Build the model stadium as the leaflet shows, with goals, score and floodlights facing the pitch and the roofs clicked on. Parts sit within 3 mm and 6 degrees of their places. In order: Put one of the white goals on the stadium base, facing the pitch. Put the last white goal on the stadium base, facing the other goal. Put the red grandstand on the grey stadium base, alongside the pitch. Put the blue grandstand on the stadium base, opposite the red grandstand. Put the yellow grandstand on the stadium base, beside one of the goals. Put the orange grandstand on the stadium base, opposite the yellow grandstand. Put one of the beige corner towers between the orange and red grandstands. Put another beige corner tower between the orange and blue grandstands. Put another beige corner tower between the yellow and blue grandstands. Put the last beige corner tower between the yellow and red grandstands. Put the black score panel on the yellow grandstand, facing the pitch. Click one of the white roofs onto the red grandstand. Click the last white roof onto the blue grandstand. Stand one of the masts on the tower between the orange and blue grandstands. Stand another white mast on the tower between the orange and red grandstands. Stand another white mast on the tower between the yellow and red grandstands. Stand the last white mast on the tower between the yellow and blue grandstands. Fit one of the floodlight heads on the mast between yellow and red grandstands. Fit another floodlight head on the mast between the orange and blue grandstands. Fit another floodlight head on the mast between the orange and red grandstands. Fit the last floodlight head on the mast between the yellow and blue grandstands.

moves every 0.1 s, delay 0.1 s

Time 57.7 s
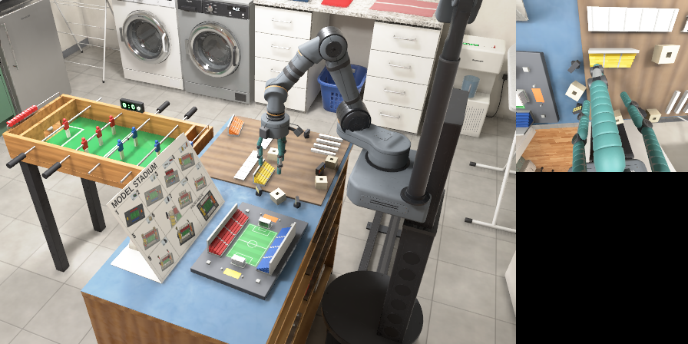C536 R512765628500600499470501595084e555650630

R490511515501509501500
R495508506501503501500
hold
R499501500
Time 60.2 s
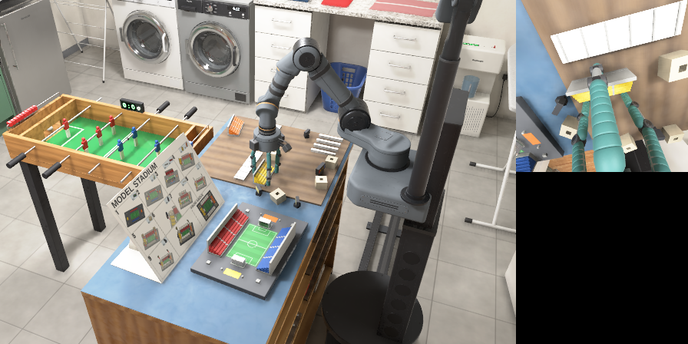C536 R507785636500600500487500599085e538661634

hold
hold
hold
hold
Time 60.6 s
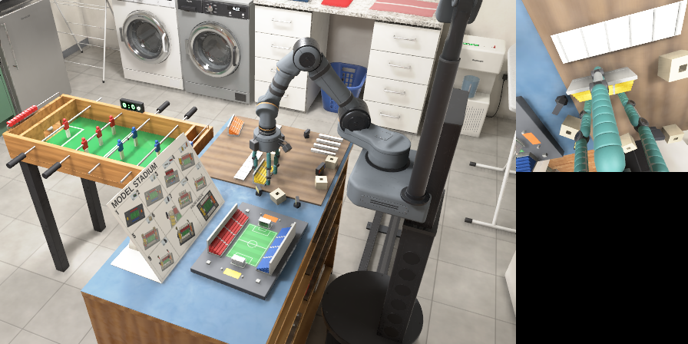C536 R507785635500600500486500599071e538661634

hold
R500500501500500500490
hold
hold
hold
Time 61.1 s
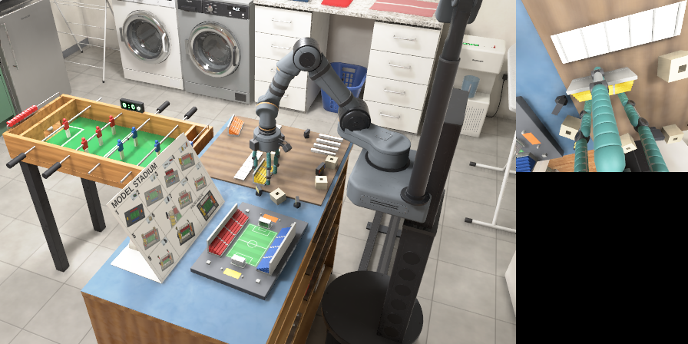C536 R507785636500600500486500599070e538661634

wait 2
R500494499
R500486499
R500477497500499500500
R498470493500498500500
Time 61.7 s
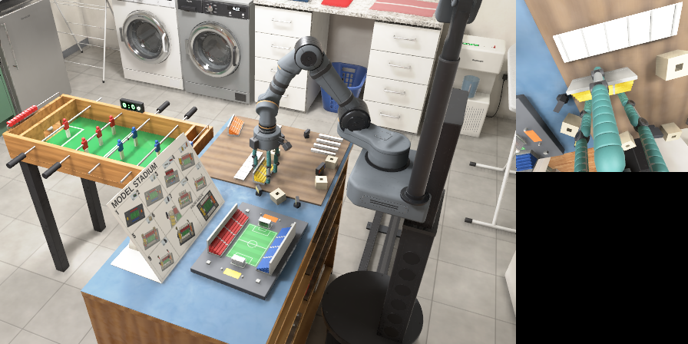C536 R507782636500600500486500599070e540659634

R495471482500494500500
R492478470500490500500
R489486458501486500500
R487491450501484499500
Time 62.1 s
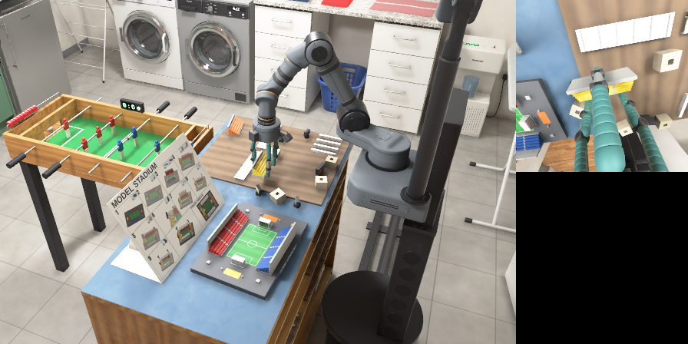C536 R505771628499600500478500598070e547654629

R487493447500483500500
R487495447499483500500
R487496447499483500500
R487496446499482500500
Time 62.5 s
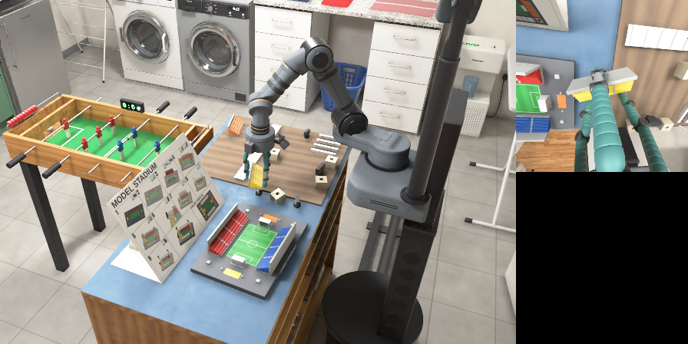C536 R499767606499600500455499589070e543654616

R487496446500482500500
R487496447500482501500
R488496447499482501500
R488497446499481500500
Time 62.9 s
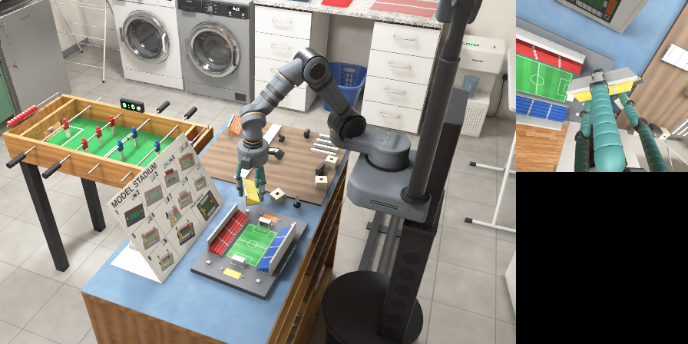C536 R494766583500600501433499574070e538657602

R488498446499481500500
R488498446499481501500
R489498446499480501500
R490499446500480501500
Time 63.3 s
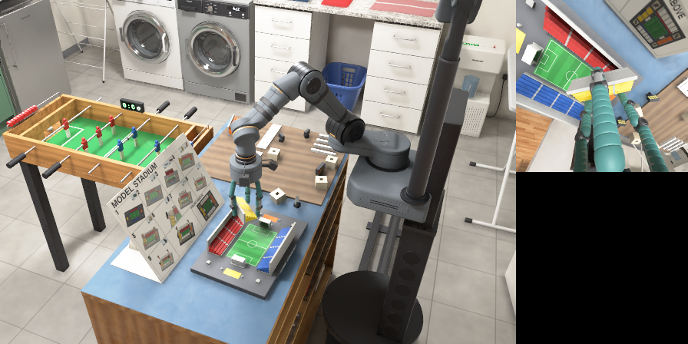C536 R489765563500600500416500555070e533662587

R490500446500480501500
R490501446499479501500
R490501446499479501500
R491503447499479501500
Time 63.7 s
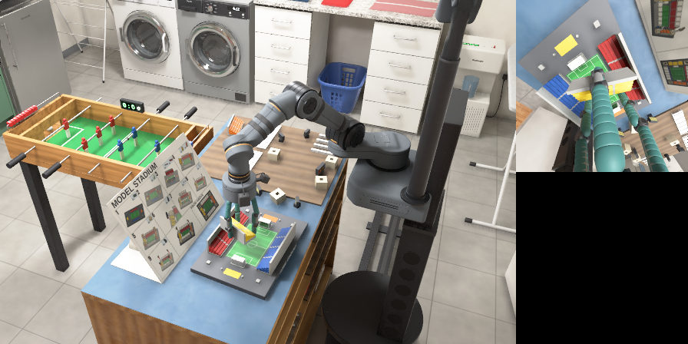C536 R484764537500600500403500523070e528671570

R492510454500482501500
R494517463500486501500
R495523477499491501500
R497525490499496501500
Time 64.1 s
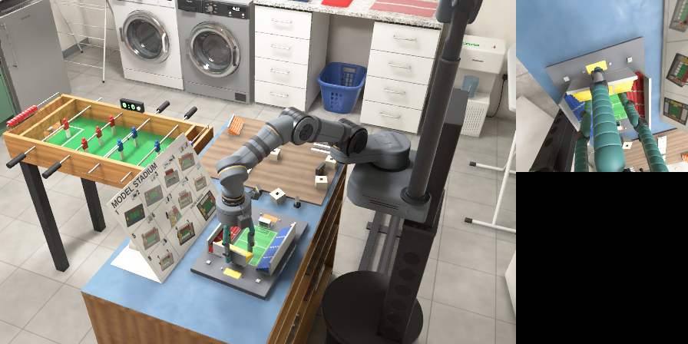C536 R481768517501600501400501497070e525683554

R498520498499499501500
R499513500
R500506500
hold
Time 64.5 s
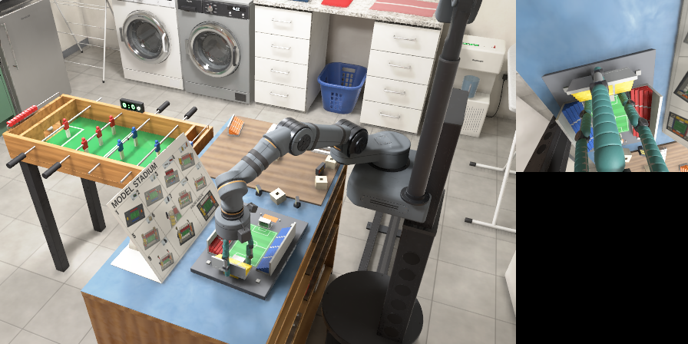C536 R480776514500600500400500493070e523688551

hold
hold
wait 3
R500501500
R500502501
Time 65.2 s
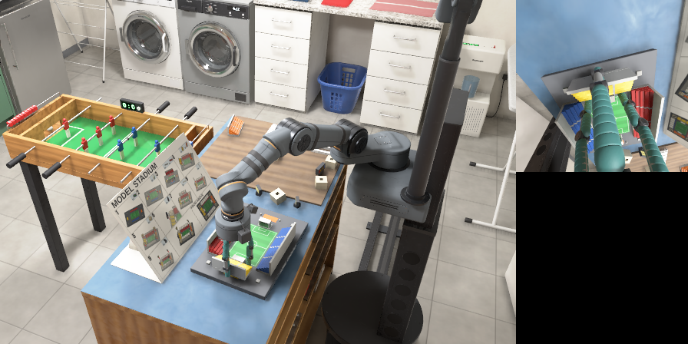C536 R480777514499600500400499493070e523688552

R500504502
R500504502
R501505501
R501505500
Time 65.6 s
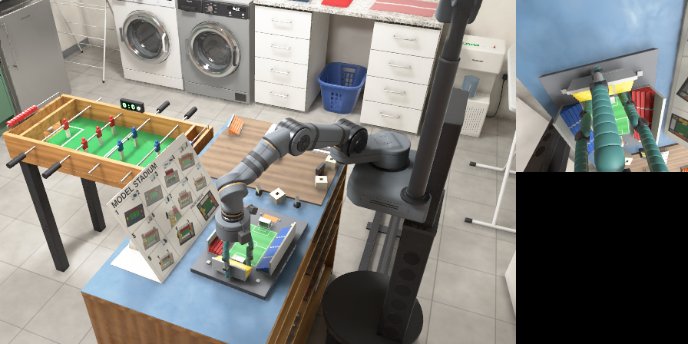C536 R480779515499600500400499493070e523688552

R500505500500499500500
R500505500
R500505500
R500505500
